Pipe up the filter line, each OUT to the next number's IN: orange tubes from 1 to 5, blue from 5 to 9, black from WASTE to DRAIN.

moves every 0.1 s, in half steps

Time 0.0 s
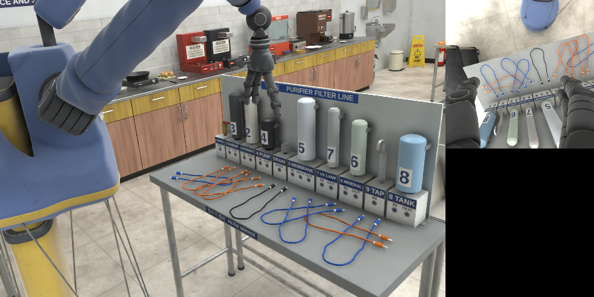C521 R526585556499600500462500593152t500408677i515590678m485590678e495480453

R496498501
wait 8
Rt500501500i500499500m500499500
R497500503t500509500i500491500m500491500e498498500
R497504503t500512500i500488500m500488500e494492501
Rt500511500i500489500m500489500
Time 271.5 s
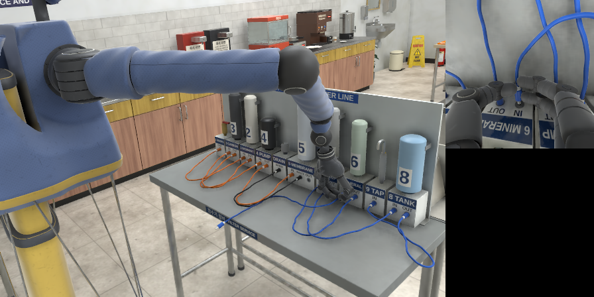C521 R595689578525597500444514582002t500484660i515504661m485513661e540546493

R498496500
hold
hold
hold
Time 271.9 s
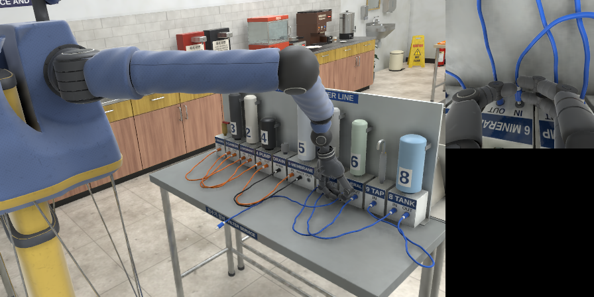C521 R595689579525597500444514582002t500484660i515504661m485513661e540546493

R498498500502494498500
R500500500502490498500
R502500500
R503498503
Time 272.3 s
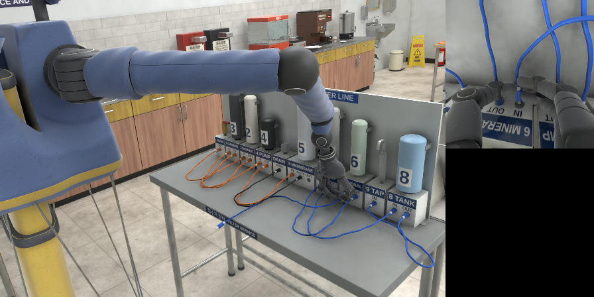C521 R596689579525597502441514579002t500484660i515504661m485513661e539546492

R504498507
R504500507
R501498506
R501496504m500495498
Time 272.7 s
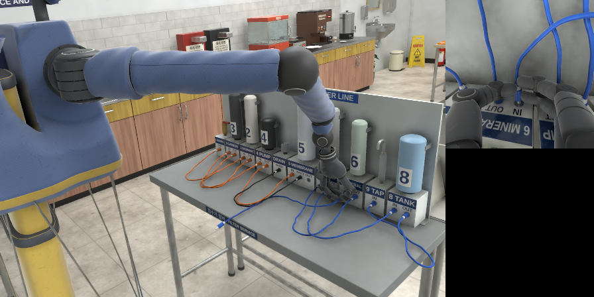C521 R597690580525597502441514579002t500484660i515504661m485513661e540546493

R501498504t500507496i500494497
R501498504t500508495m500494497
Rt500509495i500493496m500493497
Rt500510494i500492495m500493496
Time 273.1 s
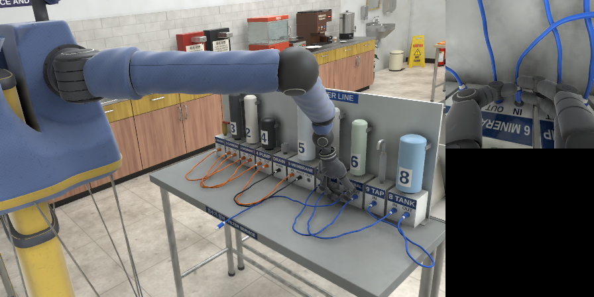C521 R597690580526597502441514579002t500484660i515504661m485513661e540547494

Rt500511494m500492496
hold
R501496504
R503494505
R506494509
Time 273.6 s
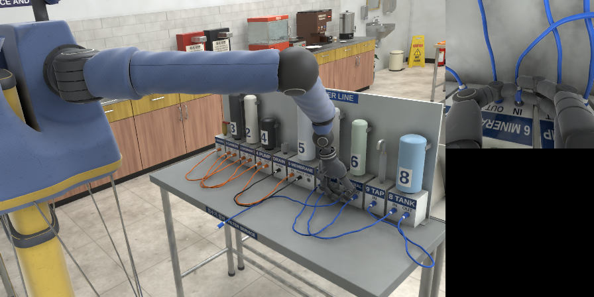C521 R597690580526597502441514579002t500484660i515504661m485513661e540547494

R506492511
R507492513
R509492514
R510492516e503496524
